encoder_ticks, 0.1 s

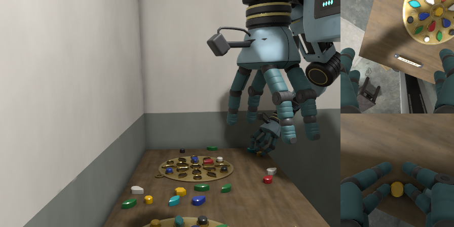R joints -35 -4 83 66 80 -77 -25, -15 -498 29, 64 0 -77, -1 -100 0, 13, tips 19 -15 130, 19 14 130, -19 17 131, -19 -18 131. L joints 73 43 -83 110 -103 90 -24, 431 137 290, 0 0 -100, 0 -100 0, 112, tips 19 66 131, 19 -66 131, -19 -66 131, -19 66 131. Torso joints 871. Base. Camera 702 488 374, -33 -93 -15, -94 33 -4
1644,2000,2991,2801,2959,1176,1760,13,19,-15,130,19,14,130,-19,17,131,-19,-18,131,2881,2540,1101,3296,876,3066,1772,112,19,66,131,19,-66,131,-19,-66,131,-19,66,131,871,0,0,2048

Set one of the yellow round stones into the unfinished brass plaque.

1634,1984,2993,2846,2959,1165,1786,8,19,-17,131,19,17,131,-19,16,131,-19,-17,131,2880,2540,1101,3296,876,3066,1772,112,19,66,131,19,-66,131,-19,-66,131,-19,66,131,871,0,0,2048
